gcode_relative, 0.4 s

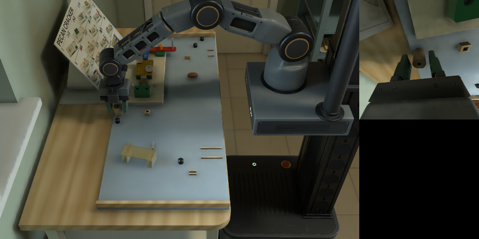R 635 88 50, 0 0 -100, -100 0 0, 42. Base. Camera 375 1151 1025, 3 -71 -70, -100 -2 -2

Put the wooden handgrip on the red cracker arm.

G91 G1 X0.1 Y0.0 Z-1.9 A0.0 B0.0 C0.0 S2.1
